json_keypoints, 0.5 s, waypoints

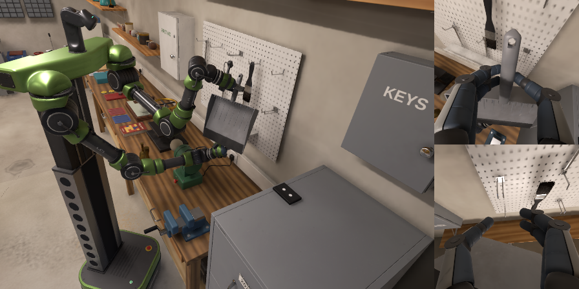R 696 208 474, 56 56 61, -71 71 1, 44, tips 0 -31 146, 12 30 147, -12 30 147. L 682 171 732, 34 79 -52, 92 -39 0, 15, tips 0 18 144, 12 -15 146, -12 -15 147. Camera 824 -922 1151, -16 82 -55, 97 23 6
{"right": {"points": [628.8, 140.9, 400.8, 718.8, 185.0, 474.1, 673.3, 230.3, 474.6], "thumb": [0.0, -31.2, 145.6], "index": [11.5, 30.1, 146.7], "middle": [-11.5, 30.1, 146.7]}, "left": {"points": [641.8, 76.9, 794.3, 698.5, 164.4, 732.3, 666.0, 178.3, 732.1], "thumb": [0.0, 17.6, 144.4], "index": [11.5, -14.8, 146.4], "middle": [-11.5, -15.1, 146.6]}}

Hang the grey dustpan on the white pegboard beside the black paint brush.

{"right": {"points": [615.6, 61.4, 451.3, 704.5, 106.9, 525.1, 659.0, 151.5, 525.0], "thumb": [0.0, -31.6, 145.8], "index": [11.5, 30.1, 145.9], "middle": [-11.5, 30.1, 145.9]}, "left": {"points": [674.2, 107.7, 816.1, 724.4, 198.6, 755.0, 705.5, 206.6, 754.9], "thumb": [0.0, -8.6, 131.4], "index": [11.5, 8.1, 135.8], "middle": [-11.5, 9.8, 133.7]}}
